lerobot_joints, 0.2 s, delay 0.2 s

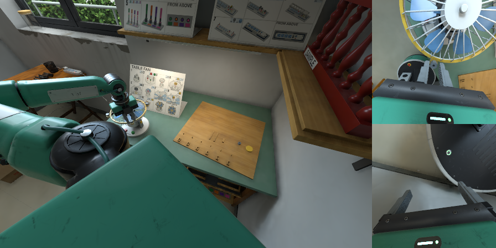R joints -52 11 -5 79 8 -26 44, -82 -305 435, 0 1 -100, 64 77 1, 110. L joints 81 123 -97 125 -95 75 86, 228 601 964, 0 0 -100, 99 -12 0, 22. Torso joints 681. Base. Head 46 49. Camera 104 58 1470, 46 47 -75, 72 -70 0
{"right_j1.pos": -52.0, "right_j2.pos": 10.6, "right_j3.pos": -4.9, "right_j4.pos": 79.0, "right_j5.pos": 7.5, "right_j6.pos": -26.3, "right_j7.pos": 44.1, "right_grip.pos": 100, "left_j1.pos": 80.8, "left_j2.pos": 123.0, "left_j3.pos": -97.3, "left_j4.pos": 125.4, "left_j5.pos": -94.7, "left_j6.pos": 74.8, "left_j7.pos": 85.6, "left_grip.pos": 20, "t1.pos": 681.3, "forward.pos": 0.0, "left.pos": 0.0, "turn_left.pos": 0.0, "pan.pos": 45.9, "tilt.pos": 48.6}

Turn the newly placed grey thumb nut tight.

{"right_j1.pos": -52.0, "right_j2.pos": 10.6, "right_j3.pos": -4.9, "right_j4.pos": 79.0, "right_j5.pos": 7.5, "right_j6.pos": -26.3, "right_j7.pos": 44.1, "right_grip.pos": 100, "left_j1.pos": 80.5, "left_j2.pos": 123.1, "left_j3.pos": -95.7, "left_j4.pos": 125.6, "left_j5.pos": -94.1, "left_j6.pos": 76.2, "left_j7.pos": 85.7, "left_grip.pos": 9, "t1.pos": 681.3, "forward.pos": 0.1, "left.pos": -0.1, "turn_left.pos": 0.0, "pan.pos": 45.8, "tilt.pos": 48.6}
